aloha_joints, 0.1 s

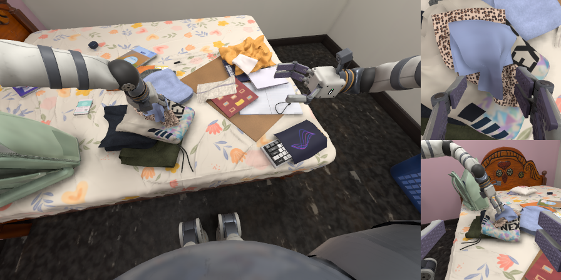R joints 135 59 16 80 36 -81 47, 430 -268 304, 19 98 -7, 98 -20 -10, 120. L joints 122 27 52 91 74 49 85, 539 152 150, 37 1 -93, 18 -98 6, 70. Torso joints 374. Camera 131 -10 592, 46 -7 -89, -16 -99 0
[2.135, 0.466, 0.916, 1.595, 1.291, 0.851, 1.491, 0.58, 2.358, 1.022, 0.271, 1.392, 0.626, -1.409, 0.813, 1.00, 0.374]

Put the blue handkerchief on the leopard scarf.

[2.231, 0.530, 0.952, 1.685, 1.374, 0.934, 1.437, 0.58, 2.351, 1.021, 0.272, 1.389, 0.628, -1.410, 0.811, 1.00, 0.375]
